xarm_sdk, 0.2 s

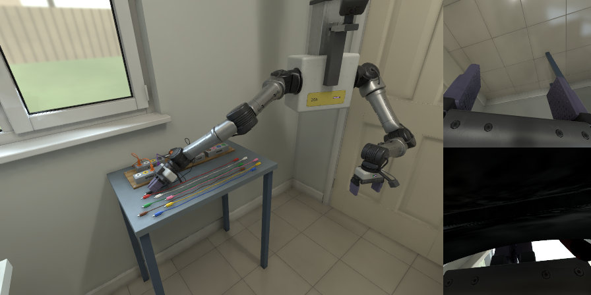R 311 -893 822, 40 -75 -53, 88 48 0, 5. L 449 8 765, 0 0 -100, 0 -100 0, 94. Base. Camera 1133 -693 1371, -90 12 -43, 15 99 -5
right.set_servo_cartesian([311.3, -893.3, 822.5, -180.0, 58.3, 118.4])
right.set_gripper_position(43)
left.set_servo_cartesian([448.8, 8.0, 765.5, 180.0, 0.0, 0.0])
left.set_gripper_position(850)
base.move(0.0, 0.0, 0.0)

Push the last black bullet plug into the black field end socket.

right.set_servo_cartesian([306.5, -889.5, 839.0, -180.2, 58.0, 118.2])
right.set_gripper_position(4)
left.set_servo_cartesian([448.5, 8.3, 765.5, 180.0, 0.0, 0.0])
base.move(-0.1, -0.1, 0.0)
